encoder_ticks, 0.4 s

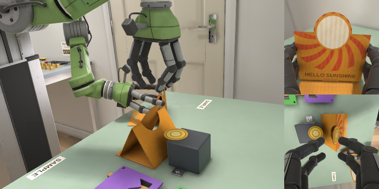R joints -3 -13 65 59 115 157 -42, 471 -168 974, -9 4 -99, -93 37 10, 26, tips 19 -21 147, 18 21 147, -18 21 147, -18 -21 147. L joints -60 -24 22 71 75 76 -3, 435 31 855, 96 13 -26, 14 -99 2, 126, tips 19 72 147, 18 -70 147, -18 -73 146, -18 69 147. Torso joints 803. Base. Camera 584 -640 1114, -28 90 -32, 96 26 -9
2017,1897,2787,2722,3359,3830,1569,26,19,-21,147,18,21,147,-18,21,147,-18,-21,147,1362,1772,2293,2854,2903,2914,2018,126,19,72,147,18,-70,147,-18,-73,146,-18,69,147,803,0,0,2048

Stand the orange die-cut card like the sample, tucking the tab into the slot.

2016,1899,2786,2721,3359,3830,1570,26,19,-21,147,18,21,146,-18,21,146,-18,-21,146,1343,1771,2290,2850,2903,2935,2018,112,18,65,149,18,-50,152,-18,-61,150,-18,50,152,803,0,0,2048
